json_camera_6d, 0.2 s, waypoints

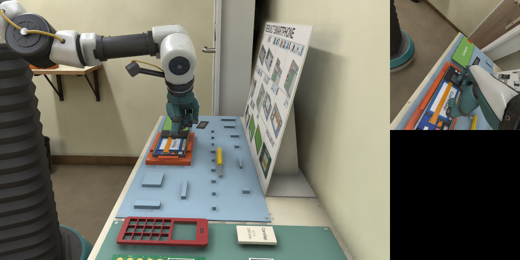R -47 21 798, -1 99 17, 6 -16 98, 30, tips 16 16 107, 16 78 107, 7 43 74, -10 40 66, -21 39 59. Base. Camera 1132, 0 -94 -34
{"arm": {"position": [-0.047, 0.021, 0.798], "rotation": [-0.998, -0.024, 0.052, 0.055, -0.165, 0.985], "gripper": 0.030, "thumb": [0.016, 0.016, 0.107], "index": [0.016, 0.078, 0.107], "middle": [0.007, 0.043, 0.074], "ring": [-0.010, 0.040, 0.066], "little": [-0.021, 0.039, 0.059]}, "base": [0.000, 0.000, 0.000]}

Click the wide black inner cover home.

{"arm": {"position": [-0.049, 0.022, 0.798], "rotation": [-0.998, -0.024, 0.052, 0.056, -0.163, 0.985], "gripper": 0.030, "thumb": [0.016, 0.015, 0.108], "index": [0.016, 0.079, 0.108], "middle": [0.007, 0.043, 0.074], "ring": [-0.010, 0.040, 0.066], "little": [-0.021, 0.039, 0.059]}, "base": [0.000, 0.000, 0.000]}
